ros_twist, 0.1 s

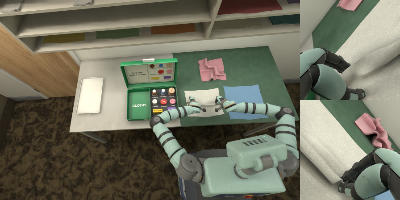R 553 -94 12, 2 0 -100, 100 6 2, 0, tips 12 31 104, 19 41 105, 3 45 104. L 554 105 13, 1 0 -100, -100 5 -1, 31, tips 13 -21 105, 17 -60 106, 3 -70 105. Base. Camera 94 363 1209, 40 5 -92, -3 -100 -7

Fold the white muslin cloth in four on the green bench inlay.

right_twist: {linear: {x: 0.000, y: 0.000, z: 0.000}, angular: {x: 0.00, y: 0.00, z: 0.00}}
right_gripper: {position: 0.000}
right_thumb: {thumb_x: 0.000, thumb_y: 0.000, thumb_z: 0.000}
right_index: {index_x: 0.000, index_y: 0.000, index_z: 0.000}
right_middle: {middle_x: 0.000, middle_y: 0.000, middle_z: 0.000}
left_twist: {linear: {x: 0.000, y: 0.000, z: 0.000}, angular: {x: 0.00, y: 0.00, z: 0.00}}
left_gripper: {position: 0.049}
left_thumb: {thumb_x: -0.003, thumb_y: 0.107, thumb_z: 0.002}
left_index: {index_x: 0.000, index_y: -0.065, index_z: 0.000}
left_middle: {middle_x: 0.000, middle_y: -0.036, middle_z: 0.006}
cmd_vel: {linear: {x: 0.000, y: 0.000}, angular: {z: 0.00}}
